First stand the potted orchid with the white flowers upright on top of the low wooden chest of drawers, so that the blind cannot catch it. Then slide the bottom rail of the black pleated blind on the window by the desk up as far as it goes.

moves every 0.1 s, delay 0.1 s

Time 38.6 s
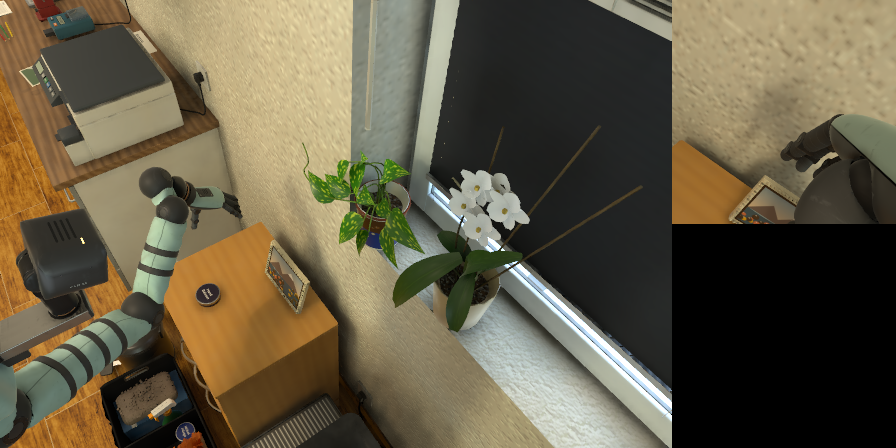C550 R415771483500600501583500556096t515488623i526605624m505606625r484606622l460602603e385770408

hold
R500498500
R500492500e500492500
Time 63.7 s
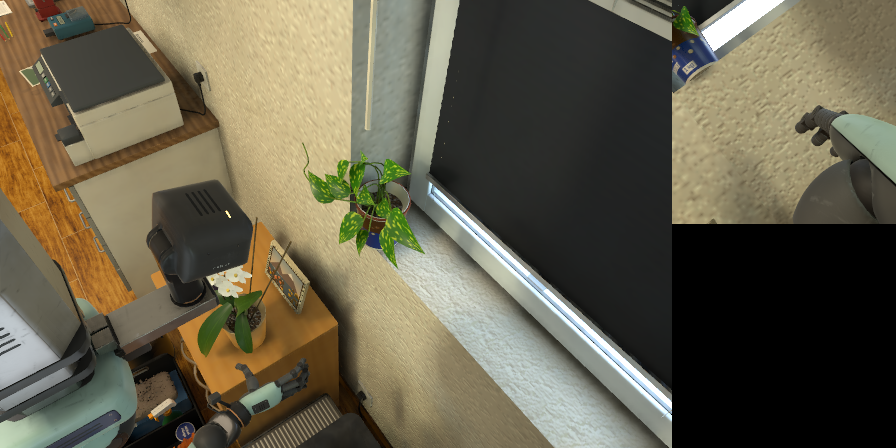C550 R461805393508521597599483495096t515463607i529632604m505633606r481633602l456623585e373785288

R534464488502509498500
R536464489502509498500
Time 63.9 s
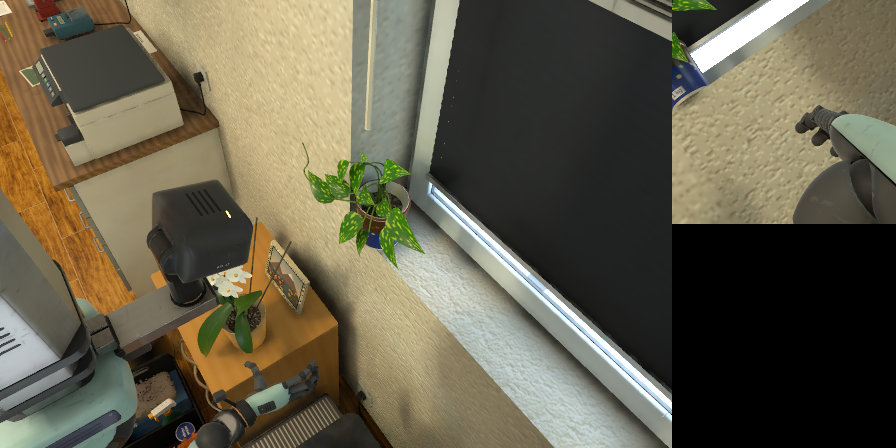C550 R468797390516520597598482487096t515463607i529632604m505633606r481633602l456623585e370785293

R536465490503508499500
R537466490503508499500
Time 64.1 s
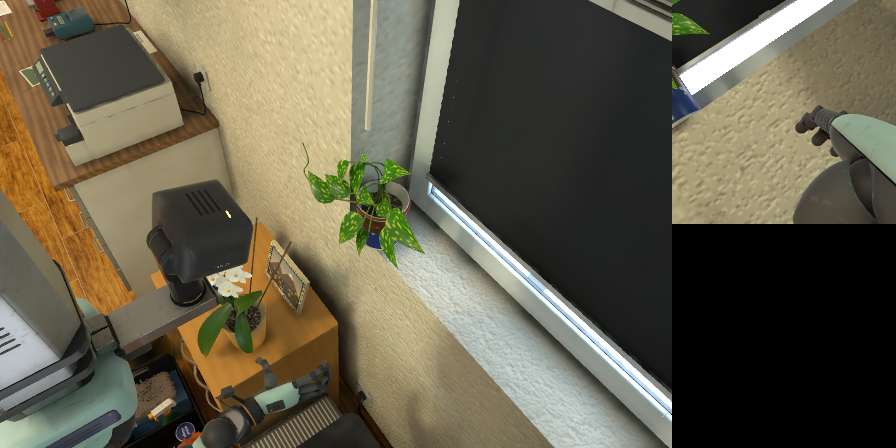C550 R476789387523518596596481481096t515463607i529632604m505633606r481633602l456623585e370787298

R538466491503507498500
R538466491503507498500
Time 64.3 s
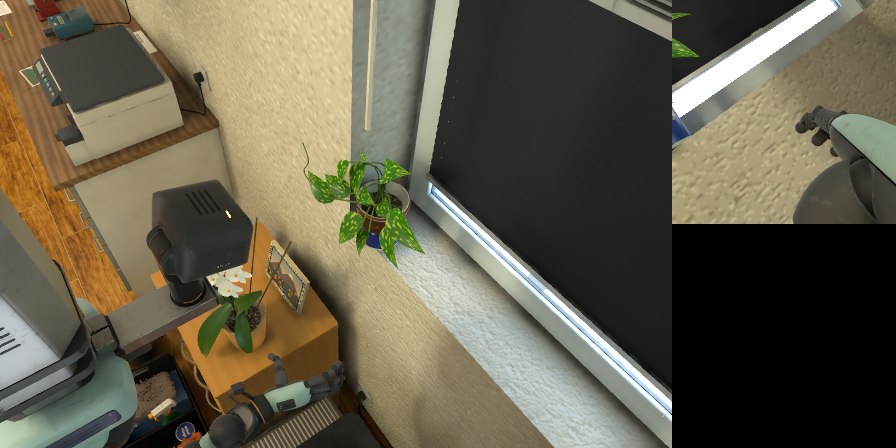C550 R485781385528516595595481475096t515463607i529632604m505633606r481633602l456623585e372790304

R538467491503506498500
R538467491503505499500
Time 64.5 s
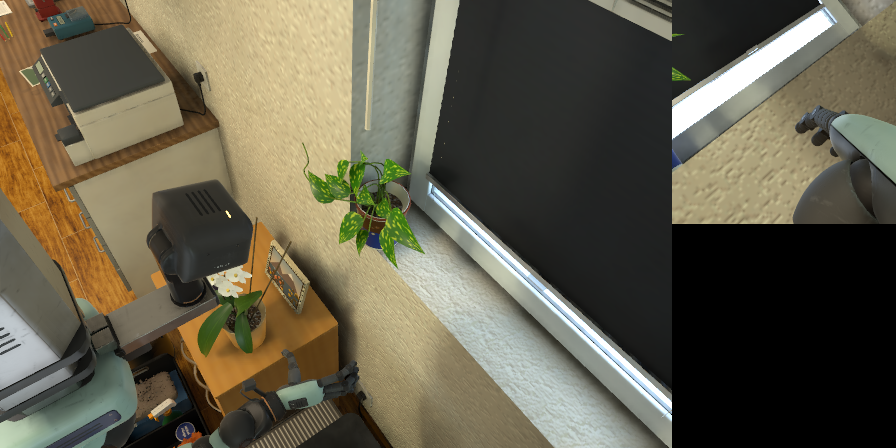C550 R493774382533513593593480469096t515463607i529632604m505633606r481633602l456623585e378792309

R540467492503505499500
R540468493503505499500
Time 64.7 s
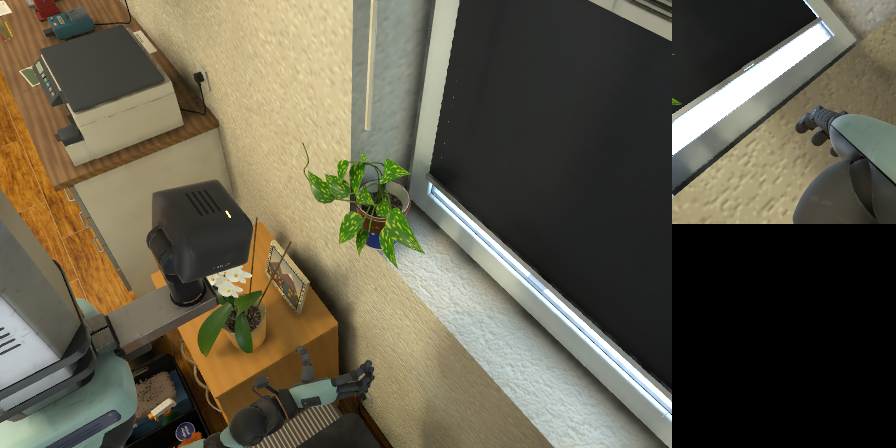C550 R502766380537510592592480466096t515463607i529632604m505633606r481633602l456623585e385795314

R540468493503505499500
R540468494502504499500
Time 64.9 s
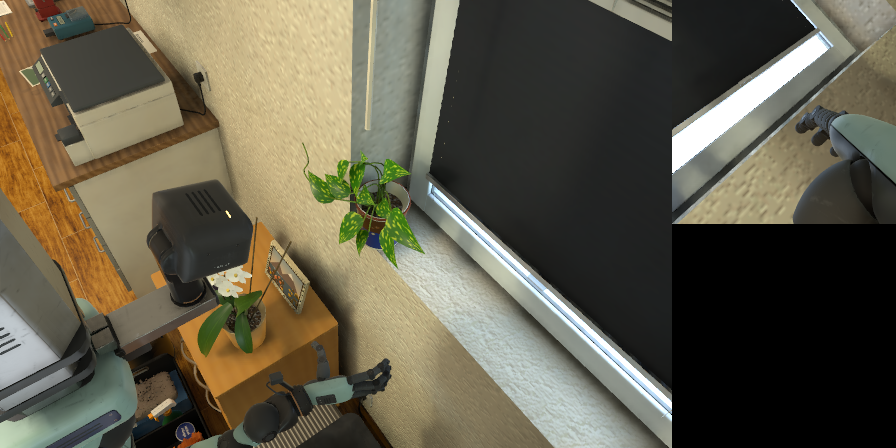C550 R511759378540508591590480462096t515463607i529632604m505633606r481633602l456623585e395797317

R540468495502503499500
R540468495503503499500
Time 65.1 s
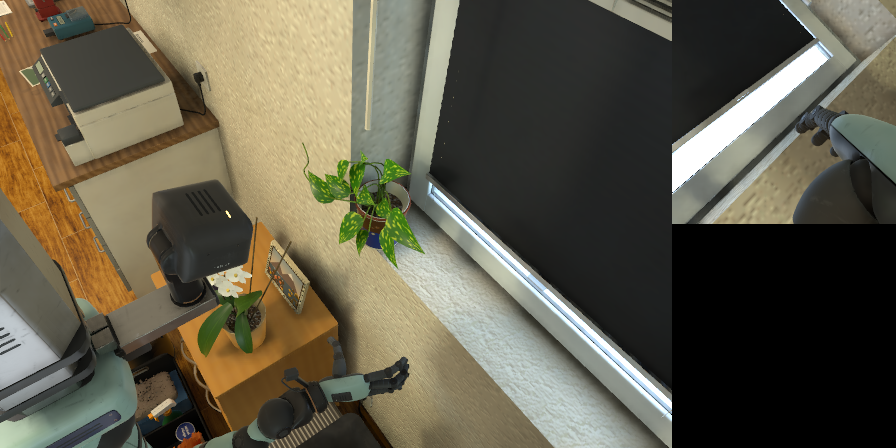C550 R520752377543506590589480459096t515463607i529632604m505633606r481633602l456623585e406798320

R540468496503503500500
R541468498503503501500
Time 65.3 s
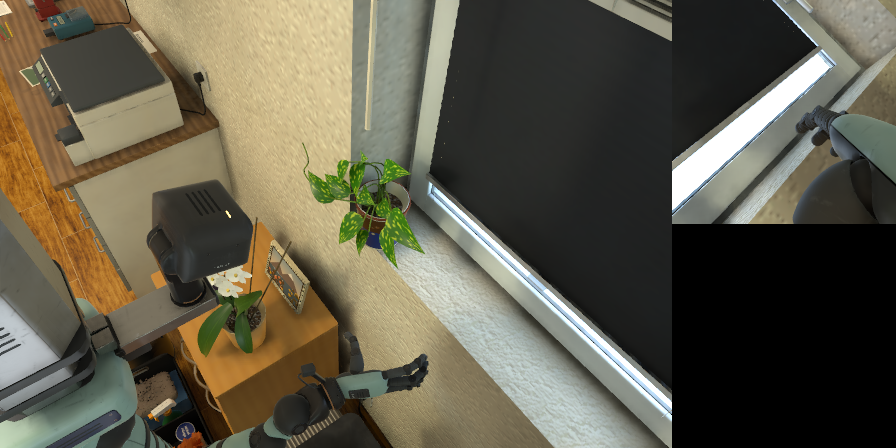C550 R529745375545504589588480457096t515463607i529632604m505633606r481633602l456623585e417798322

R542469500503503501500
R542471503504503501500
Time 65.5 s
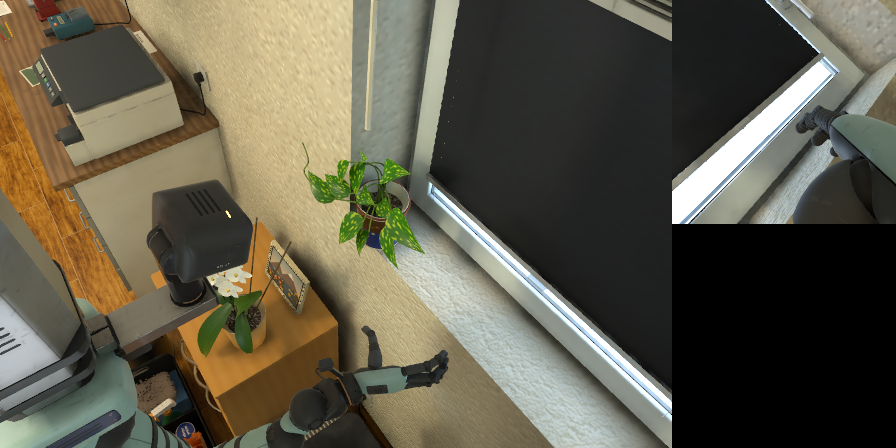C550 R538738375546502589587482455096t515463607i529632604m505633606r481633602l456623585e429796324

R542473506505503502500
R540477512505502503500
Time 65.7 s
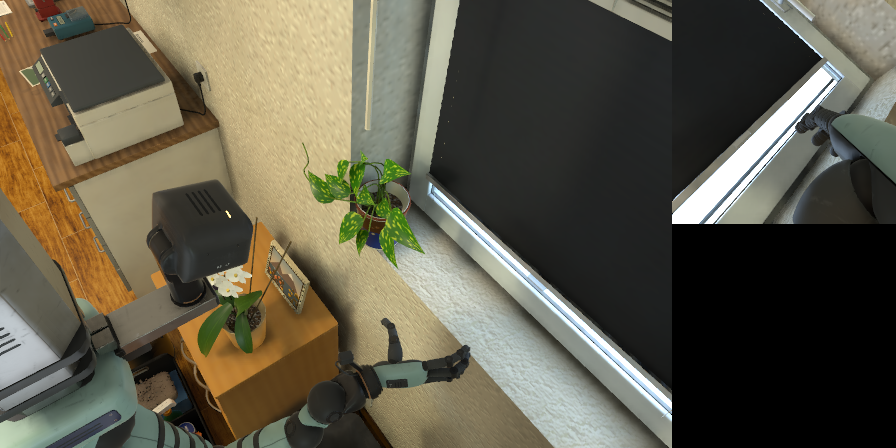C550 R547731375548499588586484452096t515463607i529632604m505633606r481633602l456623585e440792326

R537482517506502504500
R530488520506502504500
